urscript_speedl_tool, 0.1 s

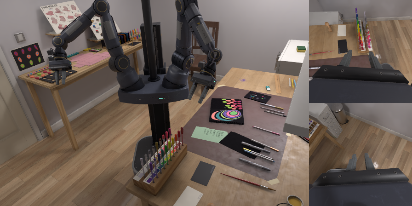R -568 473 1095, -2 80 -60, -100 0 4, 24. L 143 539 907, -49 71 -50, -71 0 70, 50. Base. Camera 820, -5 51 86, 100 10 0

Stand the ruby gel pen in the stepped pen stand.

speedl(in_tool([0.000, 0.000, 0.000, 0.00, 0.00, 0.00]), a=5) # right
rq_move(199) # right
speedl(in_tool([0.003, 0.007, -0.056, 0.00, 0.00, 0.00]), a=5) # left
rq_move(93) # left
set_base([0.000, 0.000, 0.00])
